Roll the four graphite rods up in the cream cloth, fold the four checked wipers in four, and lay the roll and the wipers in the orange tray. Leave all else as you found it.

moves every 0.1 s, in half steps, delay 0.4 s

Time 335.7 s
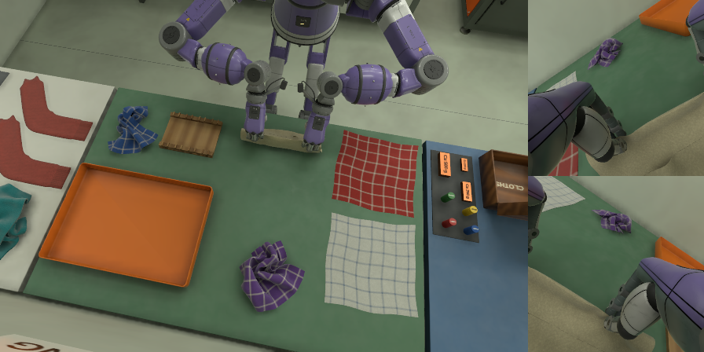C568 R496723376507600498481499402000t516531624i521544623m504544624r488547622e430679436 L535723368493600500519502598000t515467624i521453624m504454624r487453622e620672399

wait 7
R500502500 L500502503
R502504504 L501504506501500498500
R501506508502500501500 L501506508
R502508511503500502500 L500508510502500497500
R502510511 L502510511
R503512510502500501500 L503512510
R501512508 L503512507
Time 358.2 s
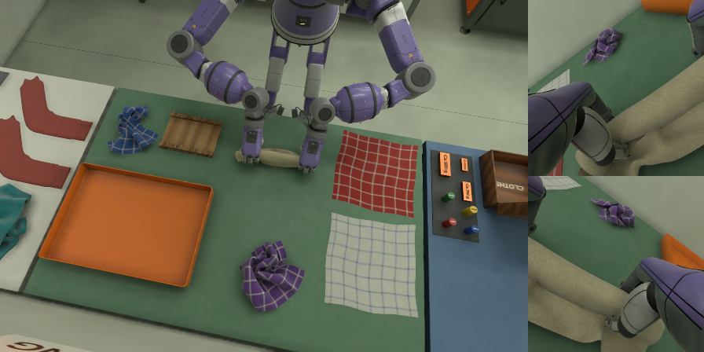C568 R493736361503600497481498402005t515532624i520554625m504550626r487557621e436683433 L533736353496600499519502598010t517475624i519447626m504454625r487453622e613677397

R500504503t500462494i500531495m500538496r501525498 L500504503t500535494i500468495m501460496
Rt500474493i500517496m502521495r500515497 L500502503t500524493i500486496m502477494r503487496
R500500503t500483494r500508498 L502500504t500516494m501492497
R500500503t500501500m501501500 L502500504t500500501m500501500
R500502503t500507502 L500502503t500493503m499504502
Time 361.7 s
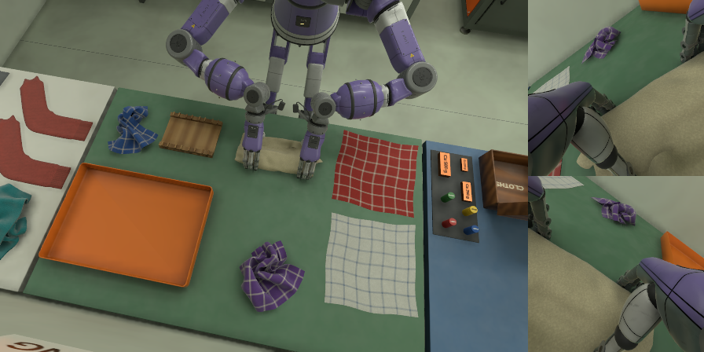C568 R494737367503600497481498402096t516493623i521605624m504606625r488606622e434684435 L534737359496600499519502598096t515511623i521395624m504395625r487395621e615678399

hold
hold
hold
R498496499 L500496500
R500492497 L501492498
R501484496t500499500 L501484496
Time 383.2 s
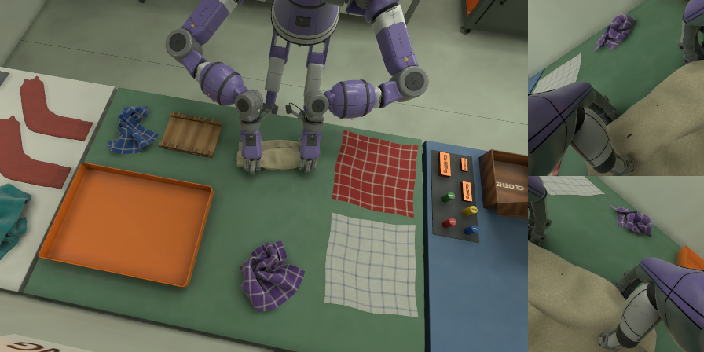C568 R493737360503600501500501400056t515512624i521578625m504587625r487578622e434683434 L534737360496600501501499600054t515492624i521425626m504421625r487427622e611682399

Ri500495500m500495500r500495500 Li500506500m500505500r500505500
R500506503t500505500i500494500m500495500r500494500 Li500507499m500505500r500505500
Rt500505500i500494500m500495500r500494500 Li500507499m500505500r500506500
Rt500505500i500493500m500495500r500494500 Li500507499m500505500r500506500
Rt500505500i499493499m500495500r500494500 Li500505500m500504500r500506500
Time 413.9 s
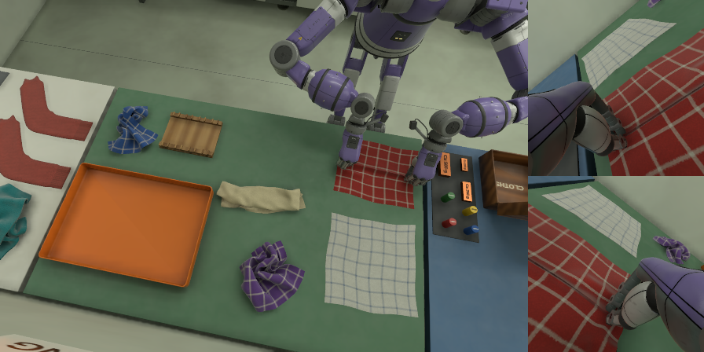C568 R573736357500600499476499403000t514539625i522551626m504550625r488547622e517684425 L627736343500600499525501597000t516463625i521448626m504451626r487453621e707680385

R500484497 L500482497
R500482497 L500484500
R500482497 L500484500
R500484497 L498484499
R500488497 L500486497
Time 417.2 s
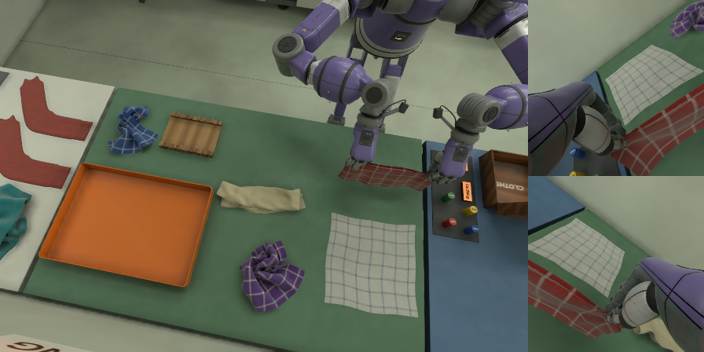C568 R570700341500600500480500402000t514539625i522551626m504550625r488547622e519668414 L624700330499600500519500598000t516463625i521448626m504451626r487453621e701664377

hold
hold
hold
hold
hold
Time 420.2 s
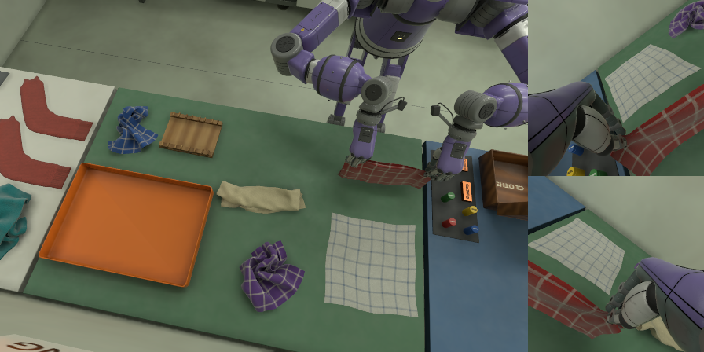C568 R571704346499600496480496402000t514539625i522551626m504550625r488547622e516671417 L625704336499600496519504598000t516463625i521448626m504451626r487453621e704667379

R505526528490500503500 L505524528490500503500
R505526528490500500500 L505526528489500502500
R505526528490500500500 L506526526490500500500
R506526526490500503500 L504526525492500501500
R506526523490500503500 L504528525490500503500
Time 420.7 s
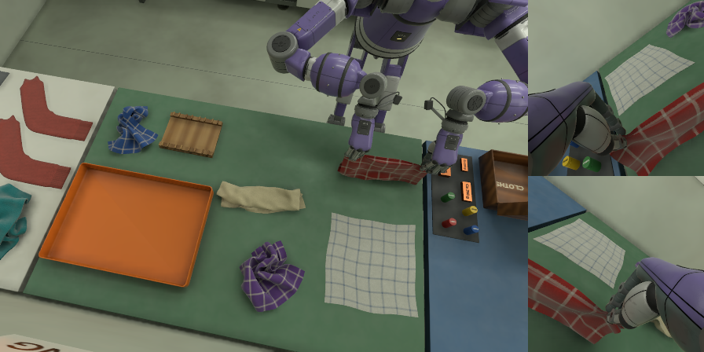C568 R572709353498599489481489403000t514539625i522551626m504550625r488547622e514675422 L626709342498599490519511598000t516463625i521448626m504451626r487453621e708670382

R504528525490500503500 L504528525489500502500
R504530525489500502500 L504528525490500500500
R504528525490500500500 L504528525492500501500
R506528523492500501500e497514518 L506528523490500503500e508516513
R506528523492500501500e499514516 L504530525490500503500
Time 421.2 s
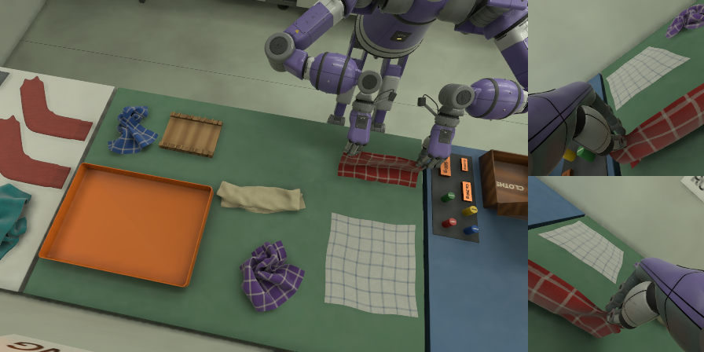C568 R574716359496598481481480404000t514539625i522551626m504550625r488547622e512680428 L627716349496598480519520596000t516463625i521448626m504451626r487453621e711676386

R504528525490500503500e497516518 L504528525492500501500
R503528527490500503500 L504528525492500501500
R504528525492500501500 L504526525490500500500
R506528526492500501500 L504528525492500501500
R506526526492500501500 L504528525492500501500
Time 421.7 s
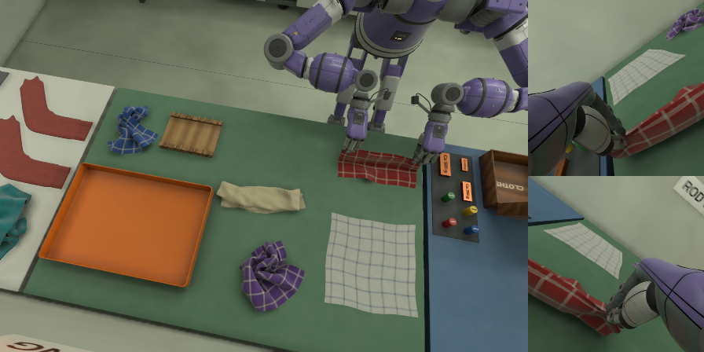C568 R575723365495596472481472406000t514539625i522551626m504550625r488547622e512684433 L629723355494596472518529594000t516463625i521448626m504451626r487453621e712681389

R504526525492500501500 L504526525492500501500
R504526525492500501500 L505526528492500501500
R505522521494500501500 L504520522493500503500
R504516515494500501500 L502516514494500501500
L501508506
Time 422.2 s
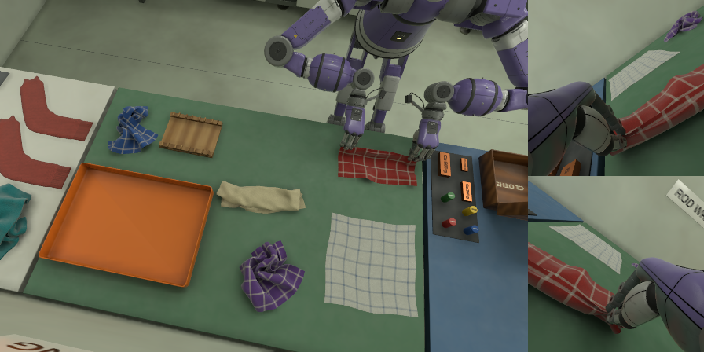C568 R576731372493593464482463409000t514539625i522551626m504550625r488547622e512690438 L630731362493593464518537591000t516463625i521448626m504451626r487453621e713687394

R500504503 L500504503
hold
hold
R500500503t502509497i499494498m500499499r499501500 L502500501t500491497i500505498m500502498r500498500
R500498503t501501498i499503500m500506500r499507500 L500500503t500498499i500497500m500494499r500492501
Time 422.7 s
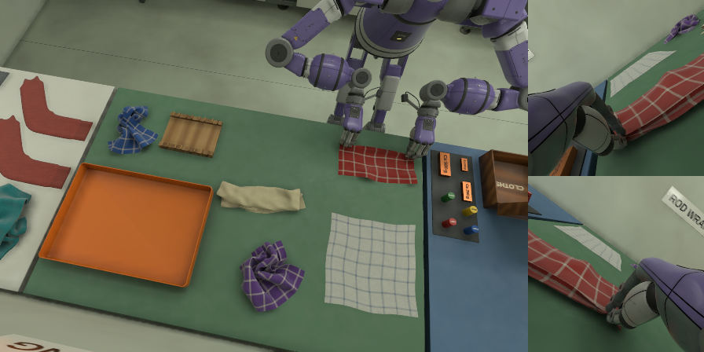C568 R577734376492591460482459410000t514539625i522551626m504550625r488547622e513692441 L630734365492591460517541590000t516463625i521448626m504451626r487453621e713690396

R499498504t501491499i499512500m500512500r499517500 L501500506t499507500i500489500m500486500r499485501
R499498504t501488500i500515500m501512500r500514500 L501498506t499511500i500485501m500488500r500481501e498496496
R501500506t501488500i500514499m500510500r501508499 L501498506i500488500m500488500r500488500
R502500504t500494500i500507499r501506500
R502498504 L499498504i500499499m500497500
R501498506 L501498506
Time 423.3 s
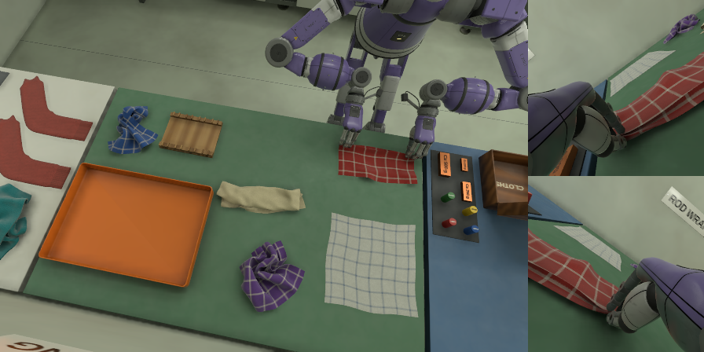C568 R577734377492591460482459410016t515531624i521562626m504562625r487562622e513692441 L631734366492591460517541590018t515470625i521436626m504438626r487436622e714690396

hold
R499498504 L502500504
R501498506 L501498506
L501498506
hold
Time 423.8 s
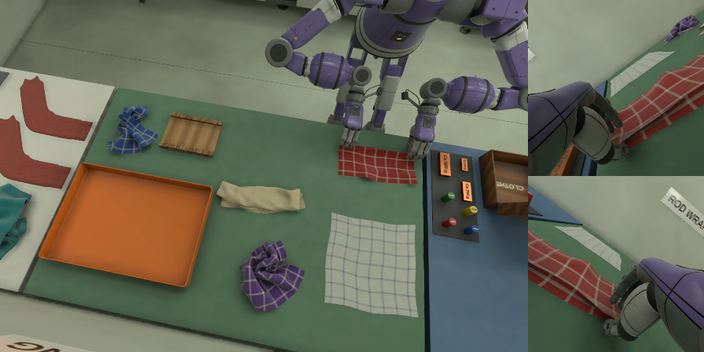C568 R577734378492591460482459410024t515527624i521566625m504566625r488567622e513693441 L631734367492591460517541590024t515473624i521434625m504434626r487434622e714690396

R502500501
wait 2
R497494498503498500500t500497500i500503500m500504500r500504500 L501494498503500500500t500502500i500498500m500497500r500497499
R496486495508496499500t500492500i500509500m500510500r500509500 L502488494508502499500t500508500i500492500m500492500r500492499
R495478489511494498500t500492500 L501478491511506498500t500508500i500491500m500491500r500491500
R495474487514490498500e482460487 L502474490514510498500i500494500
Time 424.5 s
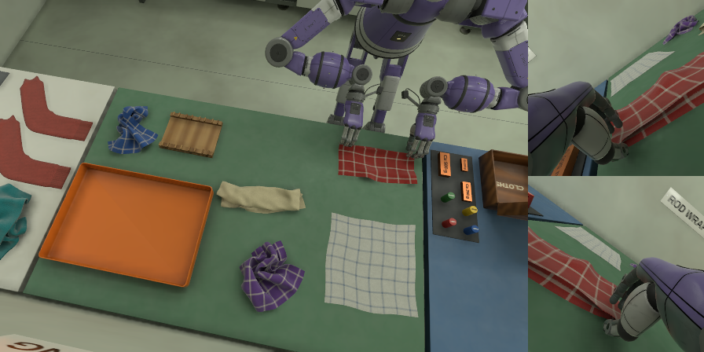C568 R577734378492591460482459410024t515527624i521566625m504566625r488567622e513693442 L631733368492591460517541590024t515473624i521434625m504434626r487434622e714690396

R495472487517486497500 L502472490515514496500t500503500
R496470485516484499500 L500472490515518496500
R497472481516480499500 L497472490513522495500
R498472479516474499500 L496472492513524495500
R499470477516470499500 L493470493515528493500
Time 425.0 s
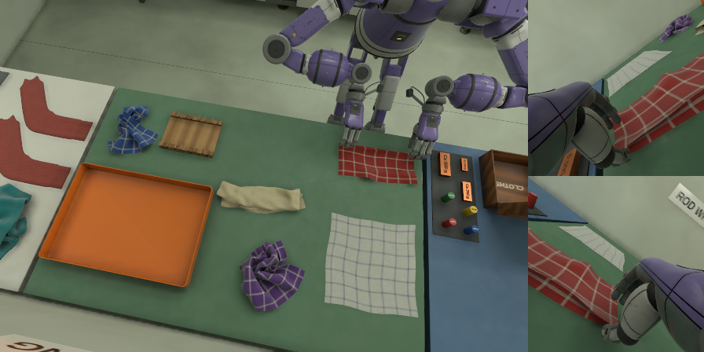C568 R577729377495595468487468406041t515519624i521575625m504576625r488575622e509685440 L631729366492595469523532592041t515481624i521425625m504425626r487424622e717683395

R502470477514466500500 L492470494515534493500
R506474475513464502500 L490472493513536495500e518448495
R506476475513464502500 L490476493512536494500
R507478473513462502500 L489478495509538494500
R507482473510462502500 L487482498509538494500
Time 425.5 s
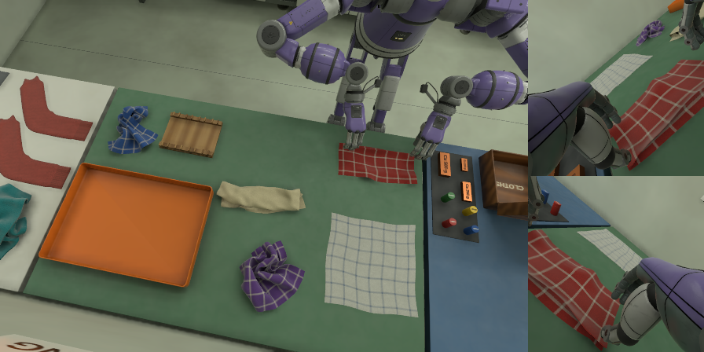C568 R576721371502598483512483402042t515518624i521575625m504576625r488576622e505674439 L630721365492598484547518586042t515482624i521425625m504424626r487424622e722672394

R508488474508464503500 L487488498506536495500
R508494474506466502500e507478476 L484494499506534495500
R512496472505466503500 L483496500503534495500
R515496471505466503500 L480496501503534495500
R519496469505464503500 L476496503503536495500
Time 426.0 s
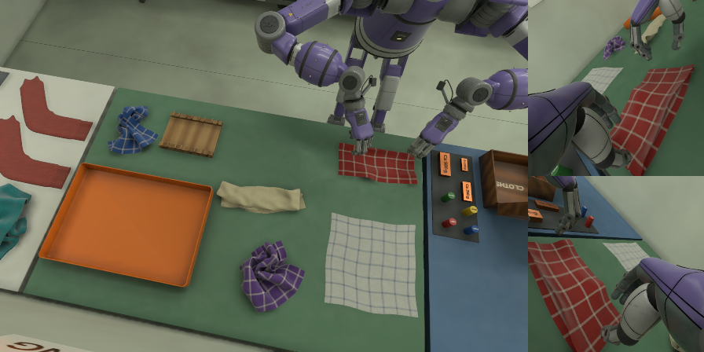C568 R578716365503600494544493410042t515518624i521575625m504576625r488576622e505666434 L627716364494600495574508567042t515482624i521425625m504424626r487424622e723663392

R522496469503464502500 L473496503502536497500
R523498470503464502500 L471498504502536497500
R525498471502464504500 L471498504502536497500
R526498474500464503500 L469498505501536498500e468488475
R526498474500464500500 L469500505500536497500
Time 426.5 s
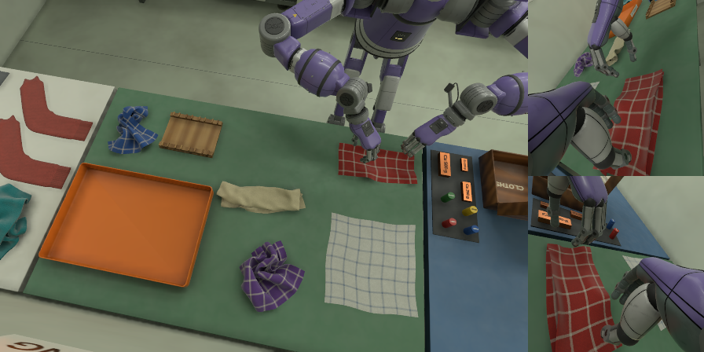C568 R583715358502600499570498428042t515518624i521575625m504576625r488576622e509663424 L621715365498600499591503541042t515482624i521425625m504424626r487424622e719660387

R526504477500464500500 L469504505498536499500
R527508479500466500500 L469508505500536500500
R530516482500466500500e537508465 L469516505500534500500
R529522483500466500500 L471520507500534500500
R524520487500472500500 L475520504500528500500
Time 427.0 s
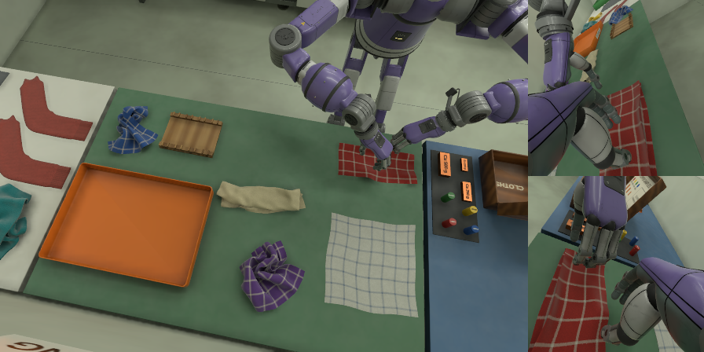C568 R589715351500600500589500454042t515518624i521575625m504576625r488576622e517664414 L614715366500600500600500509042t515482624i521425625m504424626r487424622e710658381

R519516491498478499500 L481516503500520500500
R511508495 L489508502500510500500
hold
R500498500499500502500
hold
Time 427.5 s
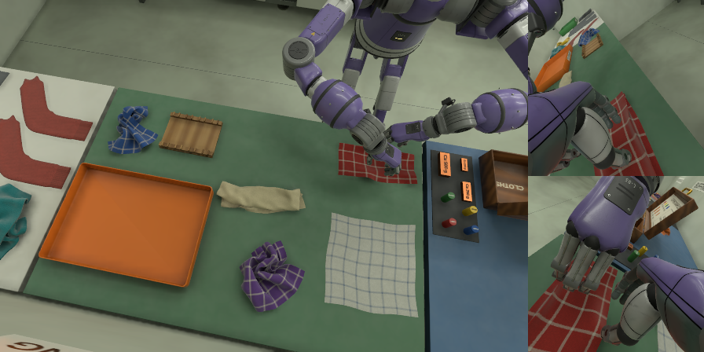C568 R596719347501600500598500479042t515518624i521575625m504576625r488576622e526667406 L607719367500600500599500483042t515482624i521425625m504424626r487424622e702661377

R500502500t500497500i500503500m500503500r500503500 L500502500t500502500i500498500m500498500r500498500
R503510500t500496500i500504500r500504500 L496510499t500504500i500496500m500496500r500496500
R507518497500498500500 L490518498500498500500
R510528497500496500500 L484528499
R511534495502494501500 L481534496500496503500
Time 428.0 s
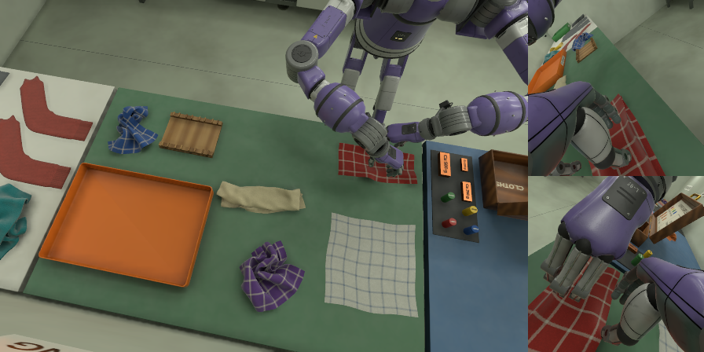C568 R596720347500600500598500481042t515518624i521575625m504576625r488576622e527667406 L606720368500600500598500481042t515482624i521425625m504424626r487424622e701662376

R510536497 L485534497
R507532497 L490532498e490510498
R503530500 L493528500
R502526501 L497526500
R500524500 L500526500
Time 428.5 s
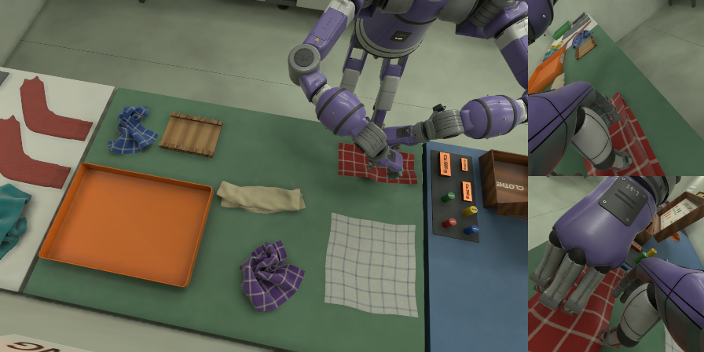C568 R598726346500600501599500484049t515515624i521579625m504579625r488579622e530671405 L603726367499600501599501483050t515485624i521421625m504420626r487420622e697666376

R501522498 L500522500500498500500
R500518500 L499516502
R500510500 L499510502
R500504500
L500502500
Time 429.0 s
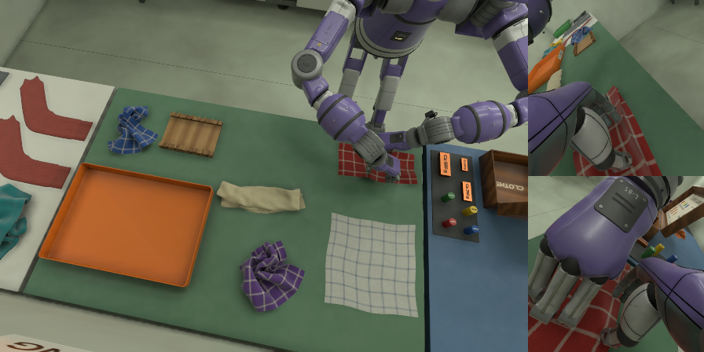C568 R599734346500600501599501484049t515515624i521579625m504579625r488579622e532675405 L602734367499600500599501484050t515485624i521421625m504420626r487420622e696669376

hold
hold
hold
R500504500 L500502500
R500506500 L500506500
R500508500 L500508500
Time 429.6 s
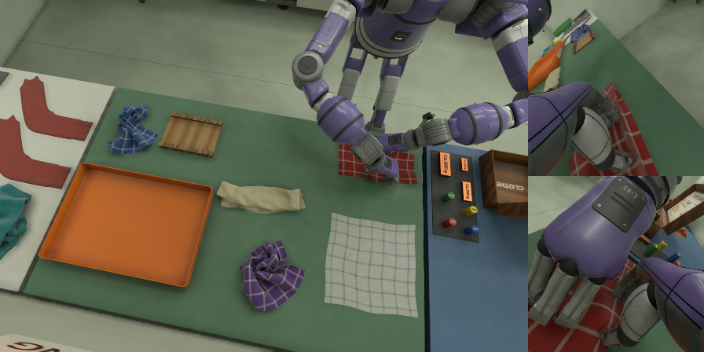C568 R599735346500600500599500484049t515515624i521579625m504579625r488579622e532676405 L601735367499600500599501484050t515485624i521421625m504420626r487420622e696670376

R500506500 L500508500
R500508500 L500508500
R500508500 L500508500
R500508500 Li500499500
R500510500
hold
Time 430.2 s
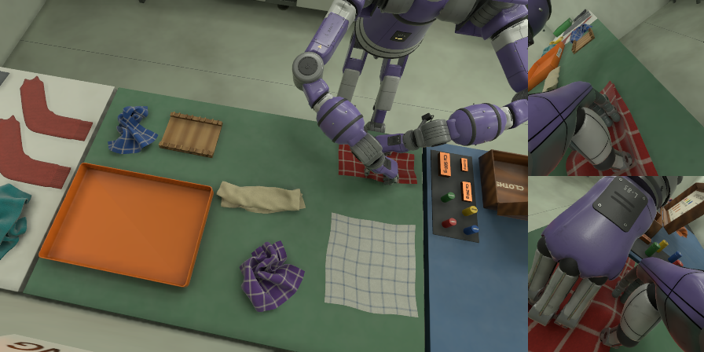C568 R599736346500600500599500484049t515515624i521579625m504579625r488579622e532676405 L601736367498600500599502484050t515486624i521421625m504421626r487420622e695670376

R497508500
Rt500500501i500501501 Lt501500500
Ri500502501
R500508500
Lm500500499
Rt500503500i500497500m500498500r500497500 Lt500497500i500502501m500503500r500503500
Rt500505500i500494500m500495501r500495500 Lt500495500i500505500m500505500r500505500
Rr500495500 Lr500505500
R497508500t500506500i500494500m500495500r500494500 Lt500495500i500506500m500505500r500505500
Ri500494500m500494500r500494500 Lt500495500i500505500m500505500r500505500
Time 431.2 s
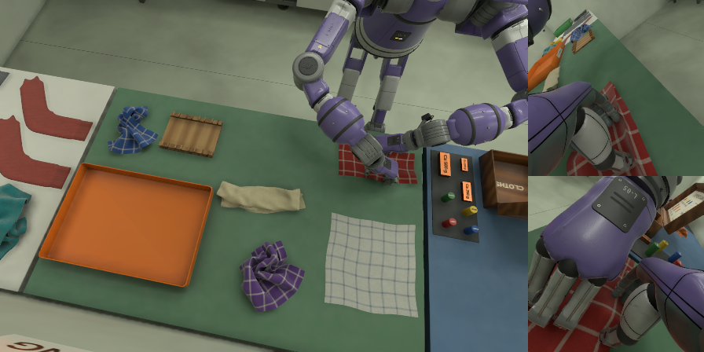C568 R599736346500600500599500484048t515515625i521578626m504578625r488578622e533676405 L601736367499600500599502484049t515485624i521422626m504422625r487422622e695670376

Rt500506500i500493500m500494500r500494500 L501508498i500505500m500505500r500505500
R500506500t500506500i500493500m500494500r500494500 Lt501495500i500505500m500505500r500506500
Rt500506500i500493500m500494500r500494500 Lt501495500i500505500m500505500r500506500
R500508500t500507499i500493499m500494499r500494500 L502506501t500495500i500505500m500505500r500506500
Rt500507499i500493499m500494499r500494500 Lt500495500i500505500m500505500r500506500
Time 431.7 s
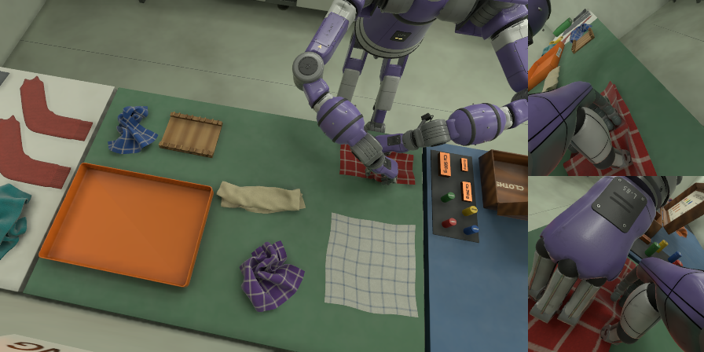C568 R599736346500600500599500484035t515519625i521570626m504569626r488570622e533676405 L601737367499600500599501484038t514481624i521429625m504429625r487429622e695670376

Rt500507500i500494500m500495500r500494500 Lt500494500i500505500m500505500r500506500
Rt500505500m500496500r500494500 Lt501494500i500505500m500505500r500506500
Rt500505500i500495500m500495500r500494500 Lt501494500i500506500m500505500r500506500
Rt500507500i500494500m500495500r500494499 L501508498t501494500i500506500m500505500r500506500
Ri500494500m500495500r500494499 Lt501493500i500506500m500505500r500506500
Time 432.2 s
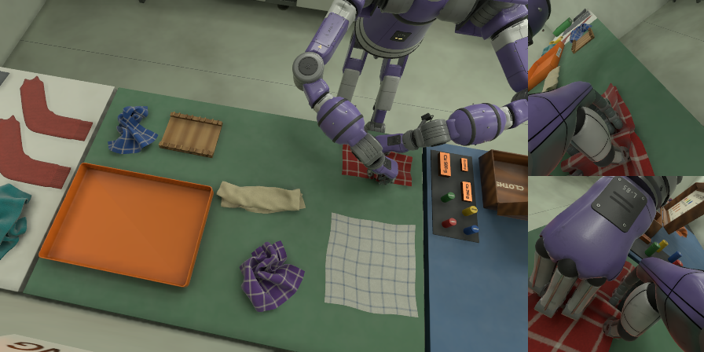C568 R599736346500600500599501484018t515527624i521560625m504560625r488560622e533676405 L601736367499600500599501484025t514476625i521436626m504436625r487439622e695670376

Rt500507499i500493499m500495500r500495500 Lt500493500i500506500m500505500r500506500
Rt500508499i500492498m500495500r500495500 Lt500492500i500507500m500505500r500506500
Rt500505499m500495500r500496500 L502506501t500496499i500508499m500505500r500505499
Ri500497499m501498500 Li500509498m500506500
Rt501510497i499494498m501497498 Lm500506499
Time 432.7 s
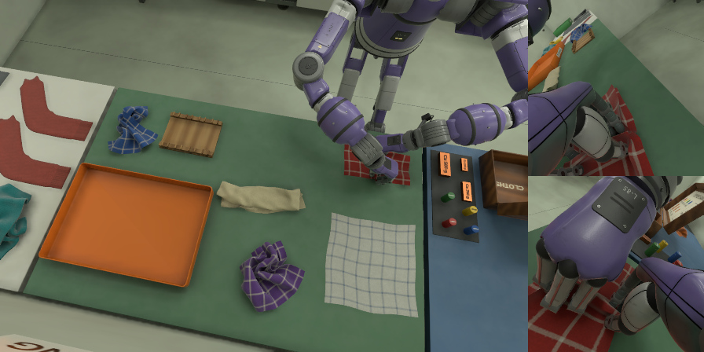C568 R599736346500600500599500484005t515533625i521553626m504552625r488550622e533676405 L601736367499600500599501484011t514470625i521444627m504445626r487449622e695670376

Rt501514496i499492497m501496498 Lt501495499i500503499m500501499
L503508500t502490498i499504499m500500499r501501500
R497506500 Lt502486497i499505498m500501499
Li499506498m500502499
R497508500 Lm500503499
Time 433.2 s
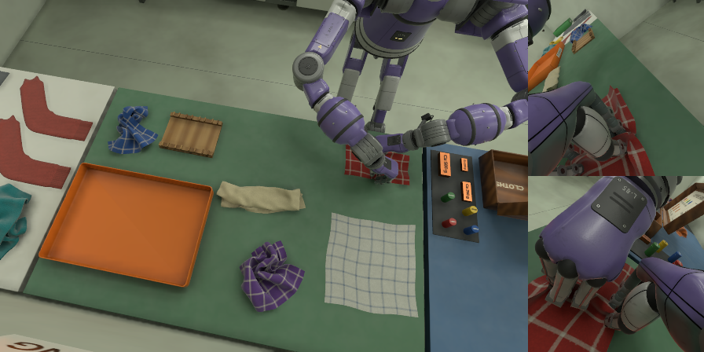C568 R599736346500600500599500484002t515534625i521552626m504551626r488547622e533676405 L601736367499600500599501484004t514469625i522451625m504450626r487452622e695670376

Lt502488497
hold
Li499506498
hold
hold
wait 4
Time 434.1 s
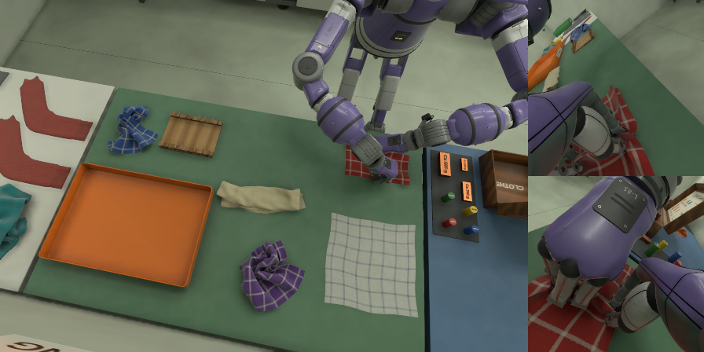C568 R599736346500600500599500484001t516536625i521552626m504550626r488547622e532677405 L601736367499600500599501484001t513467625i521452625m504450625r487452622e695670376

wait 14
R500504500 L502502501
R500500500 L502496501
R500492500 L502490501
R500484500 L503482500
R500480500 L503478500
R500478500 L501478498
R500478500 L500480500
R501478498 L503478500
R501478498 L503478500
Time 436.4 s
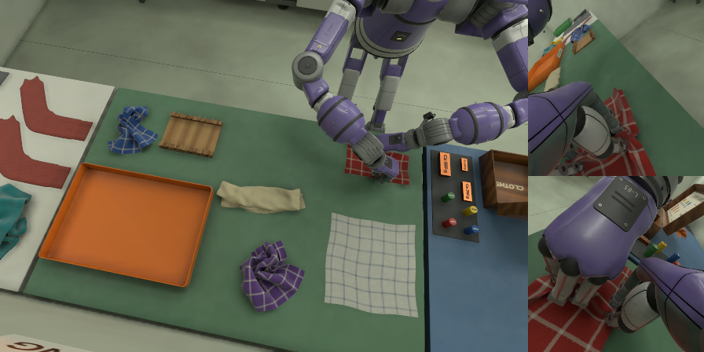C568 R599733346500600500599501484000t516536625i521552626m504550626r488547622e532675405 L602733367499600500599501484001t513466625i521452625m504449625r488452622e696669376

R500478500 L503480500
R500482500 L500484500
R500488500 L500488500
L500494500
R500498500
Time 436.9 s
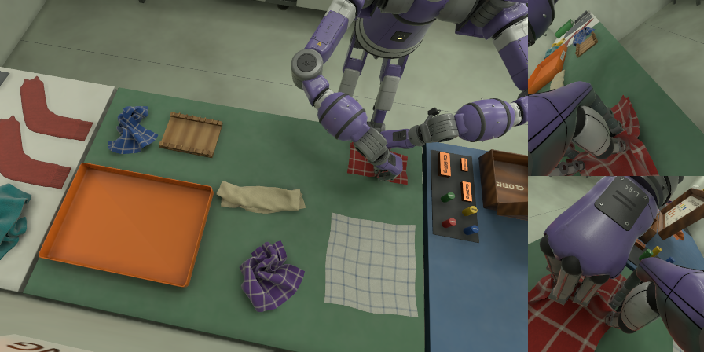C568 R599727346500600500599501484000t516536625i521552626m504550626r488547622e531673404 L602727367499600500599501484001t513466625i521452625m504449625r488452622e697666376

hold
L500500500
hold
R500498500 L500498500
R503492500 L503490500
R506482499 L506480499
R508470499 L508470499500502500500
R508462499 L510464500
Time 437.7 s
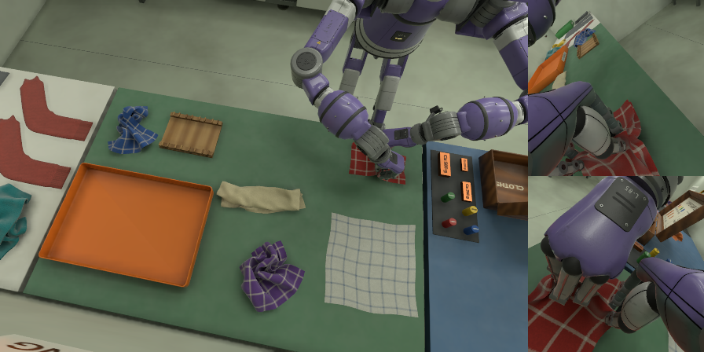C568 R599726346500600500599500484000t516536625i521552626m504550626r488547622e531672404 L602726367499600500599501484001t513466625i521452625m504449625r488452622e698666376

R508458499498502499500e497474493 L511460498e510474500
R508458499 L511458498498502499500
R508460499500502500500 L511460498
R510460500 L511460498501502498500
R510460497500502500500 L511460498
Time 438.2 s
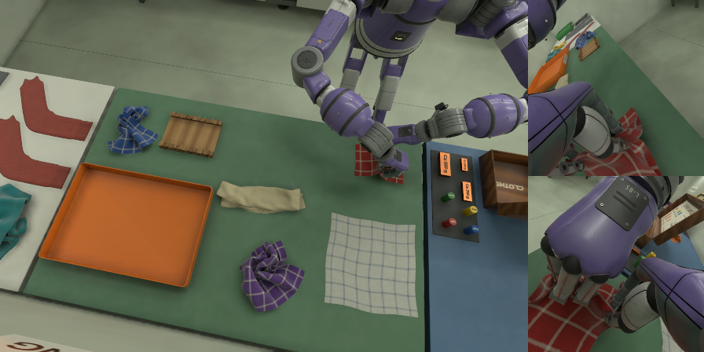C568 R601719345500600500599500484000t516536625i521552626m504550626r488547622e531668403 L604719366499600500599501483001t513466625i521452625m504449625r488452622e700662376

R510460497 L510458500
R508458499 L510460500500502500500
R508460499 L510462497
R506470499500502500500 L508470499501502498500
R506480499 L506478499
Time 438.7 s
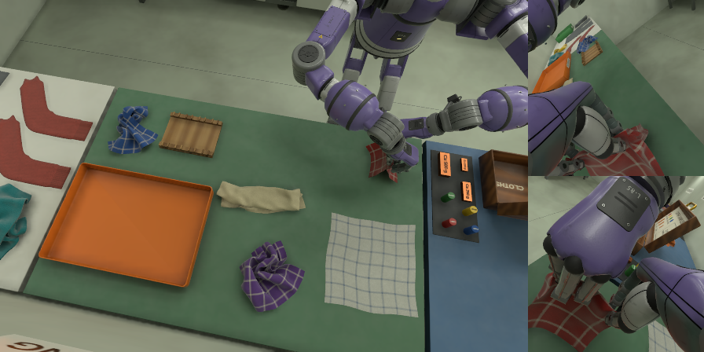C568 R604708345500600500598500482000t516536625i521552626m504550626r488547622e531663402 L607707366500600500598500482001t513466625i521452625m504449625r488452622e702656377

R503490500
hold
hold
hold
L500500500
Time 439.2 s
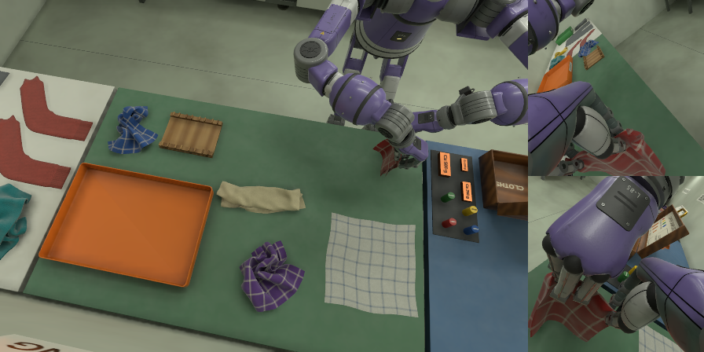C568 R605701345500600500598500481000t516536625i521552626m504550626r488547622e532660401 L609700366500600500598500481001t513466625i521452625m504449625r488452622e704654377

hold
hold
hold
R497508500 L499508502
R495516504 L495516504
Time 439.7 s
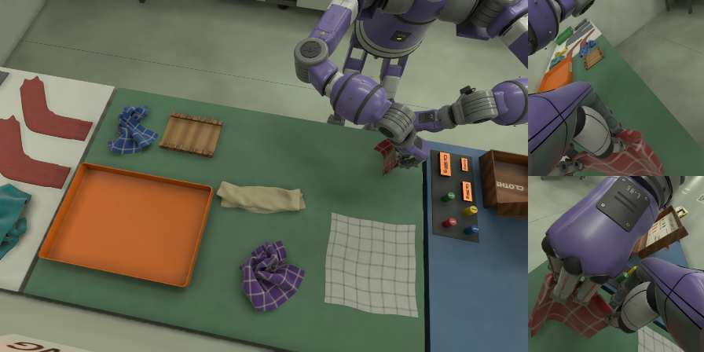C568 R605701345500600500598500481000t516536625i521552626m504550626r488547622e532660401 L609700366500600500598500481001t513466625i521452625m504449625r488452622e704654377

R491524506 L491524506e497502498
R487526505 L487526505
R482524505e489508509 L485524504
R481520503e489506509 L482520505
R477516501e484502513 L476516503498500499500
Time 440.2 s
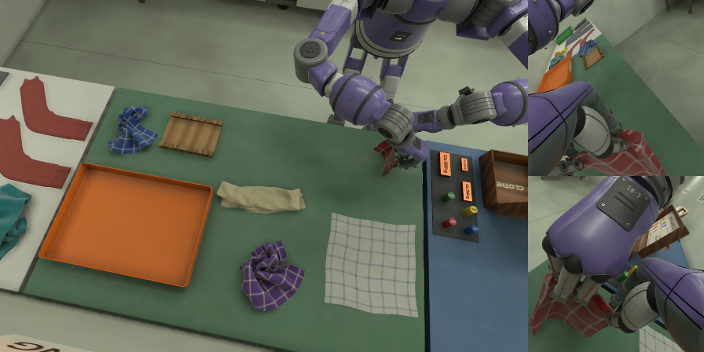C568 R605703345500600500598500481000t516536625i521552626m504550626r488547622e531661401 L608703366500600501598500481001t513466625i521452625m504449625r488452622e703654377

R472514498500500497500 L472512498
R467508494 L466508496498500499500
R465508495500500497500 L466508496
R465508495 L466510496500500497500
R466510496500500497500 L466510496
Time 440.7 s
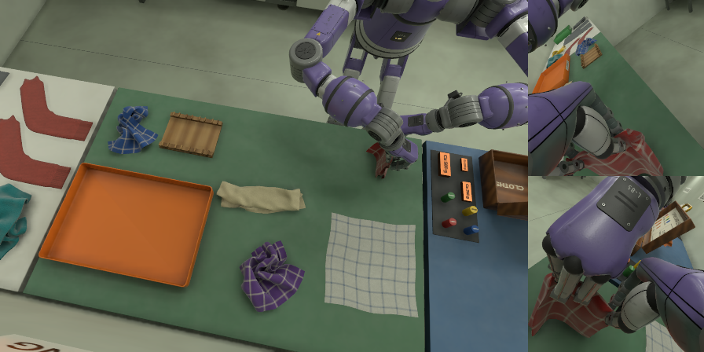C568 R600708346500600499598500481000t516536625i521552626m504550626r488547622e527663404 L604708367501600500598499481001t513466625i521452625m504449625r488452622e698656374

R468510497 L468510497500500497500
R470512498500500497500 L470512498498500496500
R471516499500500497500 L471516499498500496500
R473520501501500496500 L474518502498500496500
R474520502499500494500 L474520502
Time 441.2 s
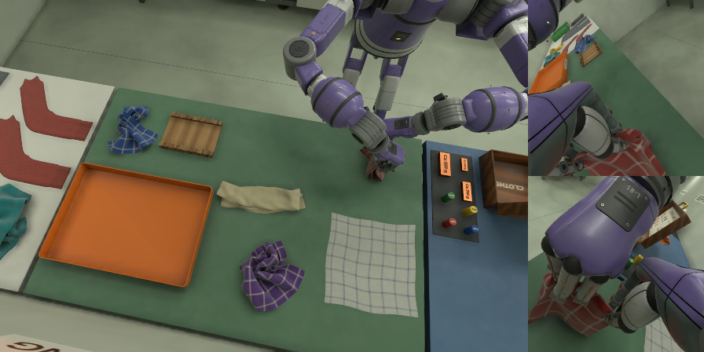C568 R590711345503600499598497481000t516536625i521552626m504550626r488547622e524665408 L594711366503600500598497481001t513466625i521452625m504449625r488452622e688657371

R474522502 L473520503500500497500
R474522502500500497500 L474522502499500494500
R474524502499500494500 L475524504499500494500e466500496
R473524503499500494500 L476524503498500496500
R473522503 L476522503498500496500
